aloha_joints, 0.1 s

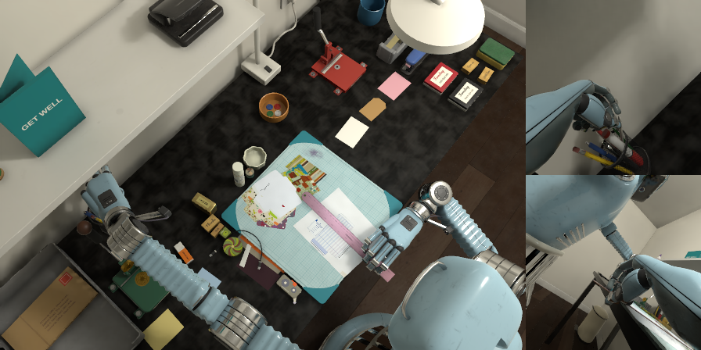R joints -8 24 25 124 120 -94 -73, 283 -142 762, 5 62 -79, 6 78 62, 15, tips 16 73 127, 25 104 126, 7 105 126, -11 102 122, -28 104 106. L joints 89 24 15 34 22 -51 -21, 898 189 897, 21 -3 -98, -95 21 -21, 14, tips 16 -74 126, 26 -105 127, 7 -105 127, -9 -62 67, -21 -62 59. Torso joints 214. Camera 328 245 1958, 27 -29 -92, -75 -66 -1
[1.546, 0.413, 0.254, 0.595, 0.392, -0.899, -0.360, 0.13, 0.016, -0.074, 0.126, 0.026, -0.105, 0.127, 0.007, -0.105, 0.127, -0.009, -0.062, 0.067, -0.021, -0.062, 0.059, -0.147, 0.412, 0.429, 2.160, 2.090, -1.646, -1.273, 0.14, 0.016, 0.073, 0.127, 0.025, 0.104, 0.126, 0.007, 0.105, 0.126, -0.011, 0.102, 0.122, -0.028, 0.104, 0.106, 0.214]

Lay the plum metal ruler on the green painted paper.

[1.553, 0.409, 0.248, 0.616, 0.380, -0.920, -0.339, 0.14, 0.016, -0.074, 0.126, 0.026, -0.105, 0.127, 0.007, -0.105, 0.127, -0.009, -0.062, 0.070, -0.020, -0.061, 0.061, -0.147, 0.412, 0.429, 2.159, 2.089, -1.647, -1.273, 0.14, 0.016, 0.073, 0.127, 0.025, 0.103, 0.126, 0.007, 0.105, 0.126, -0.011, 0.101, 0.122, -0.028, 0.104, 0.106, 0.214]
